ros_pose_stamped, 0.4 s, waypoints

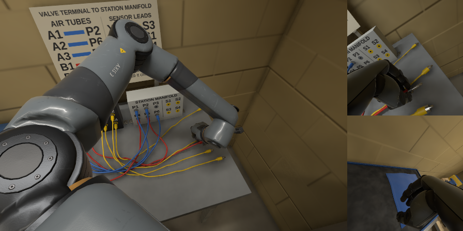R 348 -452 317, -1 1 -100, 3 -100 -1, 23, tips 17 27 123, 25 66 124, 6 66 125, -13 40 67. L 515 173 44, 7 -6 -100, -51 -86 1, 8, tips 16 -35 124, 25 -58 125, 6 -60 124, -13 -42 57. Base. Head 35 48. Camera 114 45 649, 55 38 -74, 57 -82 0
right_pose: {position: {x: 0.3475, y: -0.4516, z: 0.3165}, orientation: {x: -1.000, y: -0.013, z: 0.004, w: 0.003}}
right_gripper: {position: 0.0225}
right_thumb: {thumb_x: 0.0168, thumb_y: 0.0269, thumb_z: 0.1233}
right_index: {index_x: 0.0252, index_y: 0.0658, index_z: 0.1244}
right_middle: {middle_x: 0.0056, middle_y: 0.0661, middle_z: 0.1246}
right_ring: {ring_x: -0.0131, ring_y: 0.0403, ring_z: 0.0665}
left_pose: {position: {x: 0.5148, y: 0.1727, z: 0.0436}, orientation: {x: 0.964, y: -0.263, z: 0.042, w: 0.018}}
left_gripper: {position: 0.0078}
left_thumb: {thumb_x: 0.0165, thumb_y: -0.0348, thumb_z: 0.1236}
left_index: {index_x: 0.0245, index_y: -0.0585, index_z: 0.1246}
left_middle: {middle_x: 0.0056, middle_y: -0.0598, middle_z: 0.1240}
left_ring: {ring_x: -0.0135, ring_y: -0.0421, ring_z: 0.0572}
base: {forward: 0.0000, left: 0.0000, turn_left: 0.000}
head: {pan: 0.612, tilt: 0.839}

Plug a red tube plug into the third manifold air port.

right_pose: {position: {x: 0.3479, y: -0.4516, z: 0.3161}, orientation: {x: -1.000, y: -0.013, z: 0.004, w: 0.003}}
right_gripper: {position: 0.0224}
right_thumb: {thumb_x: 0.0165, thumb_y: 0.0270, thumb_z: 0.1235}
right_index: {index_x: 0.0253, index_y: 0.0657, index_z: 0.1244}
right_middle: {middle_x: 0.0056, middle_y: 0.0667, middle_z: 0.1243}
right_ring: {ring_x: -0.0135, ring_y: 0.0402, ring_z: 0.0666}
left_pose: {position: {x: 0.5133, y: 0.1732, z: 0.0564}, orientation: {x: 0.971, y: -0.231, z: 0.059, w: 0.020}}
left_gripper: {position: 0.0000}
left_thumb: {thumb_x: 0.0196, thumb_y: -0.0571, thumb_z: 0.1151}
left_index: {index_x: 0.0235, index_y: -0.0477, index_z: 0.1209}
left_middle: {middle_x: 0.0056, middle_y: -0.0503, middle_z: 0.1199}
left_ring: {ring_x: -0.0133, ring_y: -0.0413, ring_z: 0.0577}
head: {pan: 0.610, tilt: 0.839}
